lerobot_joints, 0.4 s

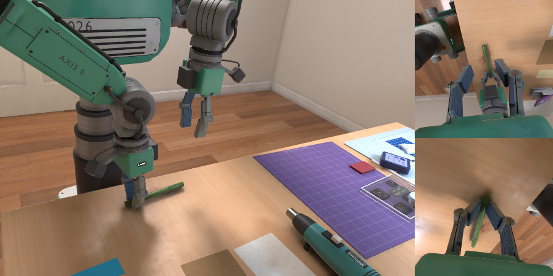R joints 113 14 47 109 -77 -47 -8, 432 -94 767, 0 5 -100, -100 0 0, 11. L joints 136 3 43 106 -39 -45 -30, 435 37 906, 0 -9 -100, 100 -1 0, 40. Torso joints 228. Camera 916 -345 1213, -66 58 -47, 61 78 11
{"right_j1.pos": 112.9, "right_j2.pos": 14.3, "right_j3.pos": 47.1, "right_j4.pos": 109.2, "right_j5.pos": -76.8, "right_j6.pos": -46.8, "right_j7.pos": -8.4, "right_grip.pos": 9, "left_j1.pos": 136.1, "left_j2.pos": 3.1, "left_j3.pos": 43.3, "left_j4.pos": 105.5, "left_j5.pos": -38.6, "left_j6.pos": -44.8, "left_j7.pos": -29.8, "left_grip.pos": 34, "t1.pos": 228.3}

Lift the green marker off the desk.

{"right_j1.pos": 119.0, "right_j2.pos": 17.3, "right_j3.pos": 51.4, "right_j4.pos": 111.1, "right_j5.pos": -70.2, "right_j6.pos": -52.5, "right_j7.pos": -11.9, "right_grip.pos": 0, "left_j1.pos": 136.1, "left_j2.pos": 3.1, "left_j3.pos": 43.3, "left_j4.pos": 105.5, "left_j5.pos": -38.6, "left_j6.pos": -44.8, "left_j7.pos": -29.8, "left_grip.pos": 34, "t1.pos": 227.9}
